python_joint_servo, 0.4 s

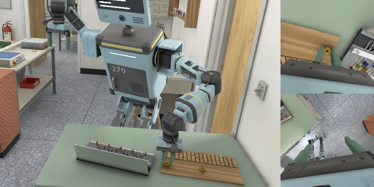R joints 19 134 33 117 137 -86 41, 365 -293 1171, 0 0 -100, 0 -100 0, 110. L joints 106 62 -103 86 -94 67 44, 512 441 769, 1 1 -100, 32 -95 0, 23. Torso joints 408. Base. Camera 1507 713 1477, -86 -37 -35, -42 90 8
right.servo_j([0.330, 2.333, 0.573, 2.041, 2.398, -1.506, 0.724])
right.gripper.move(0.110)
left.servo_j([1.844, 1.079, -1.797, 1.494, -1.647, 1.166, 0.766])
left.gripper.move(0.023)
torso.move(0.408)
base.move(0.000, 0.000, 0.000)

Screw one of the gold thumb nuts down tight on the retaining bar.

left.servo_j([1.908, 1.112, -1.763, 1.551, -1.636, 1.257, 0.790])
left.gripper.move(0.000)
